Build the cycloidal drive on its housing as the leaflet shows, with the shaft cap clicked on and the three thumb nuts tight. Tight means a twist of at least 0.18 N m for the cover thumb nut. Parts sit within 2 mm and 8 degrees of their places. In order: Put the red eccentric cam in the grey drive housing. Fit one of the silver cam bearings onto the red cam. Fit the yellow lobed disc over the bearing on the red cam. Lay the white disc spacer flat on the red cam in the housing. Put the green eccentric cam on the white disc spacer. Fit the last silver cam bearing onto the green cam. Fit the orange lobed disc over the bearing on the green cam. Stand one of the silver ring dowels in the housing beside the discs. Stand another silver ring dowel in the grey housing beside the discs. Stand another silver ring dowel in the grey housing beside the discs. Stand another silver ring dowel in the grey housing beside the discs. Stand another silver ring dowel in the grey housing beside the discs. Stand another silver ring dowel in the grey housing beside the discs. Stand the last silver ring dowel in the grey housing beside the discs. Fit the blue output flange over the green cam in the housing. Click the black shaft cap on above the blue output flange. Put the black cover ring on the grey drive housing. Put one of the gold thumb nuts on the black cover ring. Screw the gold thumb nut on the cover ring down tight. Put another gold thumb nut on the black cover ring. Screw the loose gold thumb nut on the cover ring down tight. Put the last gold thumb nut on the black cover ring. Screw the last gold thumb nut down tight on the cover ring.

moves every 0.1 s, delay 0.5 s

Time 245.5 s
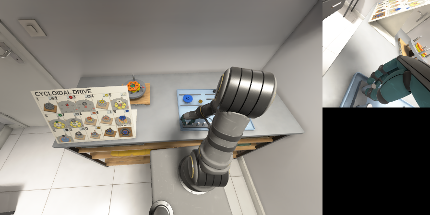C557 R536664329500600500403500525007t513529605i520547606m505549606e540551290 E494557

R500486500t501510497i499494498m499495498
R501478500
R501471500
R501469500
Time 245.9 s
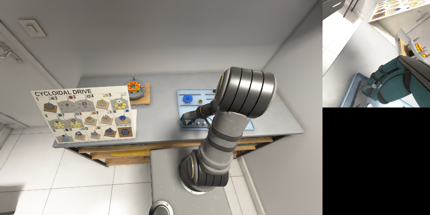C557 R536664329500600500403500525005t513530604i520546605m506548605e540551290 E494557

R500473500
R500482501
R500490501500500499500
hold
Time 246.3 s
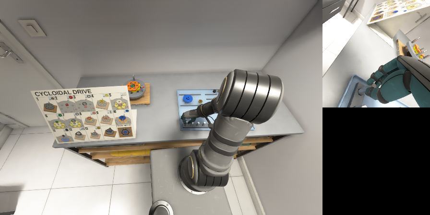C557 R536659328500600500403500525004t513531604i520546605m505548605e540550286 E494557

hold
hold
hold
hold
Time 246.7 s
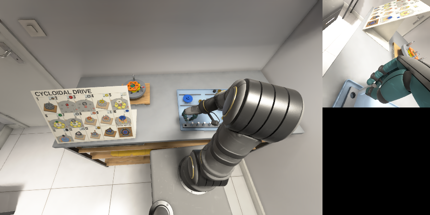C557 R536651328500600500403500525004t513531604i520546605m505548605e539547277 E494557

hold
R500500501
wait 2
R500500501 B500504499
B501516496
B502533493
B503547490
B503553489
B503550489
